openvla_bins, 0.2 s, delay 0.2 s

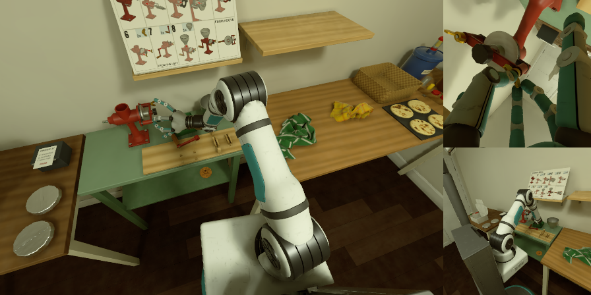R -302 -124 865, -99 -5 16, -17 46 -87, 11, tips 0 -13 146, 95 -31 144, 8 11 146, -8 11 146, -90 -29 145. Base. Head -9 54. Camera 789, 0 -59 -81

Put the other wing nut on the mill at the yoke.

133 128 127 128 128 128 23 128 127 128 129 128 128 128 128 128 128 128 128 125 127 127 128 128 128 128 128
